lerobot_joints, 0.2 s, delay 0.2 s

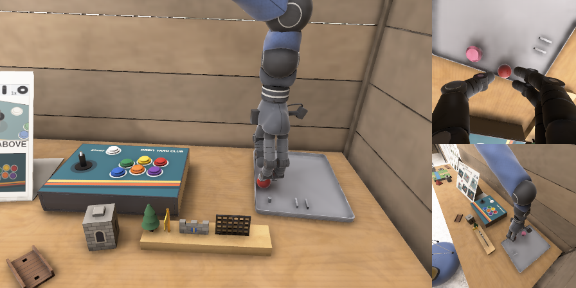R joints 103 48 114 89 57 9 -17, 215 -977 62, 0 1 -100, -86 51 0, 37, tips 0 -31 176, 15 29 178, -15 29 178. Torso joints 796. Base. Camera -149 -472 443, 65 -60 -47, -67 -75 3
{"j1.pos": 103.2, "j2.pos": 47.9, "j3.pos": 113.8, "j4.pos": 89.3, "j5.pos": 56.8, "j6.pos": 9.3, "j7.pos": -17.0, "grip.pos": 24, "thumb_x.pos": 0.0, "thumb_y.pos": -30.6, "thumb_z.pos": 176.4, "index_x.pos": 15.2, "index_y.pos": 28.9, "index_z.pos": 177.9, "middle_x.pos": -15.2, "middle_y.pos": 28.5, "middle_z.pos": 177.6, "t1.pos": 795.6, "forward.pos": 0.0, "left.pos": 0.0, "turn_left.pos": 0.0}

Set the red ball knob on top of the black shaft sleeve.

{"j1.pos": 101.8, "j2.pos": 48.5, "j3.pos": 115.9, "j4.pos": 88.5, "j5.pos": 55.7, "j6.pos": 8.6, "j7.pos": -16.8, "grip.pos": 24, "thumb_x.pos": 0.0, "thumb_y.pos": -30.9, "thumb_z.pos": 176.4, "index_x.pos": 15.2, "index_y.pos": 28.6, "index_z.pos": 177.7, "middle_x.pos": -15.2, "middle_y.pos": 28.9, "middle_z.pos": 177.7, "t1.pos": 795.7, "forward.pos": 0.0, "left.pos": 0.1, "turn_left.pos": 0.0}
